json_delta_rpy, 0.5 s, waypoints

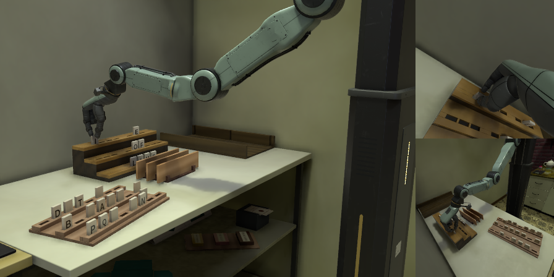R 875 121 151, 6 -1 -100, 100 -1 6, 5, tips 20 39 149, 21 73 150, 8 53 79, -13 50 70. Base. Camera -456 1198 477, 59 -78 -20, -80 -60 1

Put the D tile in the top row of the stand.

{"arm": {"position": {"x": -43.1, "y": 52.0, "z": 17.6}, "rotation": {"roll": 0.1, "pitch": 0.3, "yaw": 1.4}, "grip": 0.06, "thumb": {"thumb_x": 0.1, "thumb_y": -1.4, "thumb_z": 0.0}, "index": {"index_x": -0.4, "index_y": 1.6, "index_z": 0.1}, "middle": {"middle_x": -0.9, "middle_y": -1.6, "middle_z": 9.8}, "ring": {"ring_x": 0.0, "ring_y": -1.6, "ring_z": 8.7}}}
